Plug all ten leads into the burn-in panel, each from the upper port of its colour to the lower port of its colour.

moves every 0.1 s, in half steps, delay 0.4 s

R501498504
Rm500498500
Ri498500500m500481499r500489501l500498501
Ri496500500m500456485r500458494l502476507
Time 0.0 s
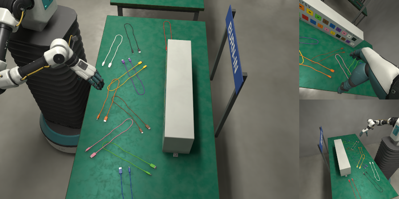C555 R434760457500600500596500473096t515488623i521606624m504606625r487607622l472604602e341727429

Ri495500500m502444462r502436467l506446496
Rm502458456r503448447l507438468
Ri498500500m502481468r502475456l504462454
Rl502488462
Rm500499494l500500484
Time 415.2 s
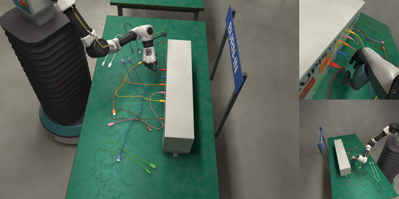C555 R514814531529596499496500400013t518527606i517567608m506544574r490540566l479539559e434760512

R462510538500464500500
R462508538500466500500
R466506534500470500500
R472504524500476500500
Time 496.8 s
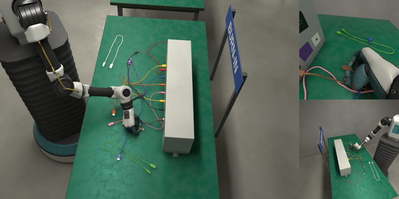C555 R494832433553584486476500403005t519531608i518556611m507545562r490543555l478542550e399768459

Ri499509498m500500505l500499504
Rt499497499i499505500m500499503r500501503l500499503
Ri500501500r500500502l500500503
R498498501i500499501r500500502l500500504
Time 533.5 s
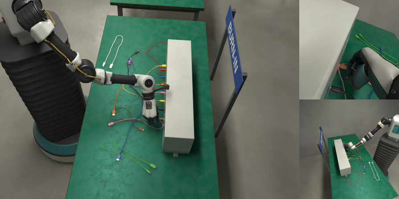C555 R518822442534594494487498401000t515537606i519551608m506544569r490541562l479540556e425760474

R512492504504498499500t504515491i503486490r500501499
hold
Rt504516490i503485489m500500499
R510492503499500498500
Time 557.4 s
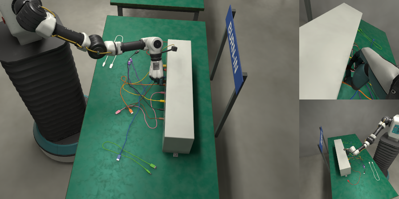C555 R523804494524597497489500401004t517532607i518557609m507545563r490543556l478542551e436751507

R494496502
R492496501
R492496501
Rt503515491i505480485
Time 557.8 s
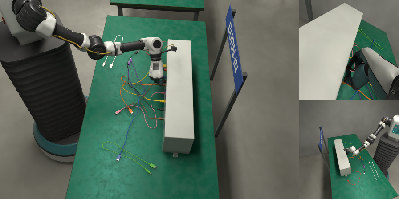C555 R523804494525597498490500401004t517532607i518557609m507545563r490543556l478542551e435752506

Rt502511494i504483489m500500499
R494496502t502507496i503487491l500500499
Rt501509495i503485490
Rt500505497i501492495l500501500
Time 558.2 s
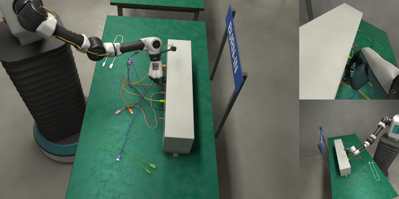C555 R523804494525597498490500400004t519532607i518556609m507545563r490543556l478542551e434754505

Rt499500500i500499500m500500501l500500501
Rt500498500i500502500
Rt500495501i500503499
Rt499494500i499508498m500499503r500499502l501499502
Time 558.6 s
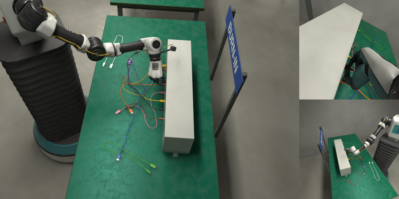C555 R523804494525597498490500400004t520532608i519556609m507545562r490543555l478542550e433754505

Rt498495500i499508498m500499507r500499504l501499503
Rt498501498i499505499m500498507r500498507l501498505
Rt499504498i500501500m500499507r500499505l500499503
R494488500t499500499i500503501m500500505r500499502l501498503
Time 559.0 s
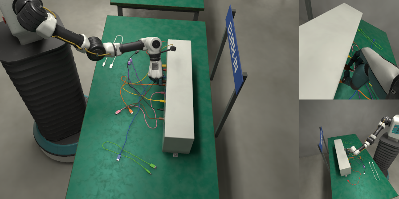C555 R522804494525597498490500400008t520529608i518559609m507545563r490543555l478542551e433754505

R485474501r500500502l501499503
R469462503499498498500r500500502l501499503
R446458503500494496500r500500502
R439460484500492494500t500503499i500497499r500499503l500500502
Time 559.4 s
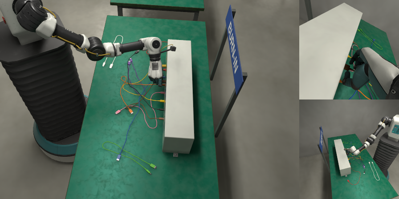C555 R522804494525597498490500400012t518528607i517566607m507543571r490541562l478540555e433754505

R450464452498494494500t500510497i501491496m500500498r500499500l500501499
R476482424499496496500t500503499i500497499m499500500r500499501l500500501
R498514407499498498500t501508497i501492497m500500498r500500499l500501499
R509540405499500498500t500498501i500499501m500500501r500500501l500500501
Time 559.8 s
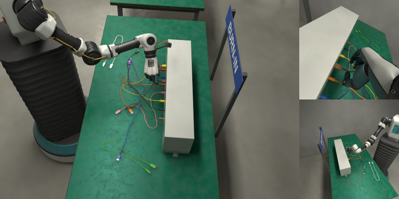C555 R515798494527596499493501400016t517525607i517569608m507544574r490541564l479539559e428759503

R512556410t500505498i501493498m500500499r500501498l500501499
R507566421t500495502i499505502m500500502r500500501l501500501
R507572431i499505502
R503568445t500495502
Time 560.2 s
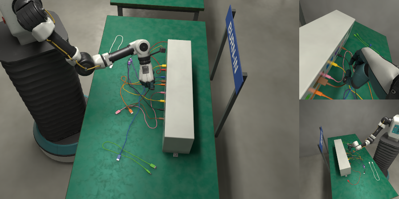C555 R512797478530595499495500400005t518533604i518561606m506544572r490540565l478539559e421765490

R502554461
R500534477
hold
hold
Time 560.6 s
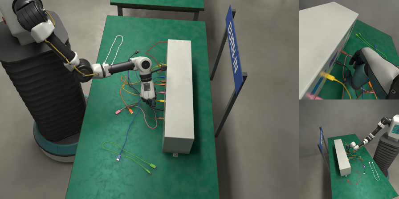C555 R514812462530595498495500400009t518530606i518564607m506543574r490540565l479539559e420765479

R498496501
hold
R500498500
R506502500500504500500
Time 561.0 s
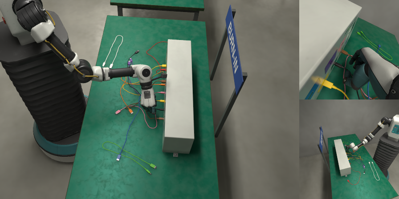C555 R514818458530595499495500400011t518529606i517565608m507544574r490540566l479539559e420764477

R513510500499510498500
R515514499499512498500
R513514500500510500500
R506506500500506500500
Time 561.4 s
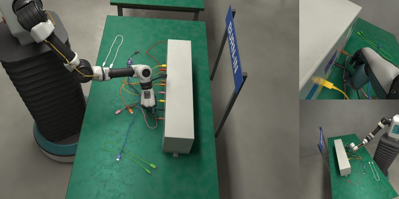C555 R515818458530595498495500400011t518529606i517565608m507544574r490540566l479539559e421764477

hold
hold
Rt500505500i501495500
hold
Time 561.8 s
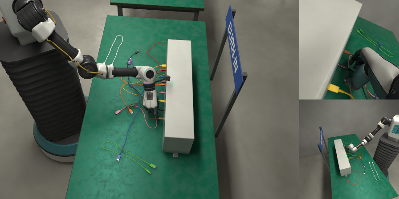C555 R518822457530595496488500401011t518529606i517565608m507544574r490540566l479539559e426761482

Ri501495500
Ri500495500
Rt500497500i500495500
Rt500496500i500495500
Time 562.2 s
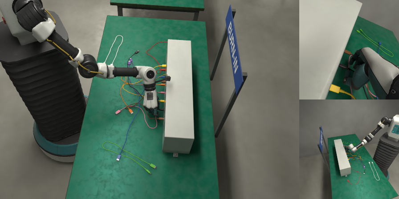C555 R518822457530595496487500401010t518530606i518564608m507544574r490540566l479539559e427761482

Ri501495500
Ri501495500
R498496501t500504499i500497498
Rt501514494i502490493m500500498r500500498l500500498
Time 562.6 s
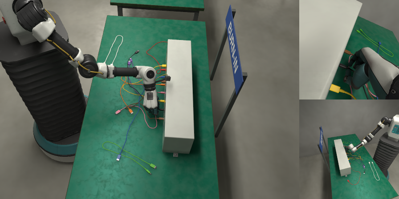C555 R518822457530595496487500401003t518533606i518558608m507544574r490540566l479539559e427761483

Rt500505500i500499500m499500500r500500501l500499500
Rt500502500i500499500r500500501
Rt501512494i502489494m500500499r500500499l500500499
Rt503523485i505480484m500500497r500500497l501500497
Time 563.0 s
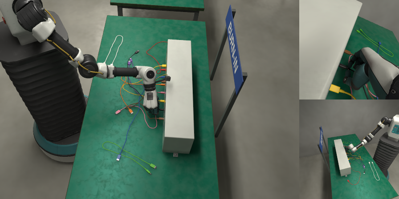C555 R518822457530595496487500401001t518532606i519552607m507544574r490540566l479539559e427761482

Rt504527481i506477480
Ri506477480m500500497r500500497l501501497
Rt505526481m500500497r500500497l500500497
Rt505527480i506476478m500500497
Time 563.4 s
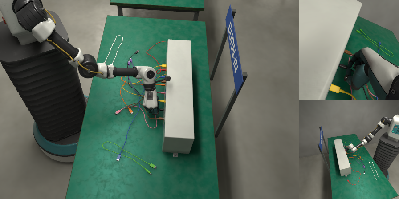C555 R518822457530595496487500401000t517536606i520550607m506543573r490540565l479539558e427761483

Rm500500497r500500497l500500498
hold
Rt504525482i505478480
Rt502514492i502490491m500500502r500500502l500500502
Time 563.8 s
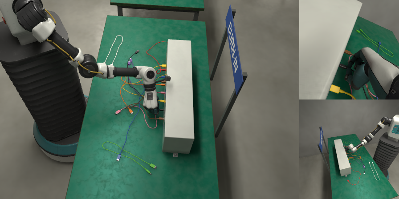C555 R518822457530595496487500401000t517537606i519550607m506544569r490540562l479539555e427761483

Rt501500499i499507499r499501505l500500503
Rt500493501i498513500m500500507
Rt501492502i498513501m500500503r500500504
Rt500492501m500500502r500500502l500500502
Rt500498500i499502501m500500502r500500502
Ri500499500
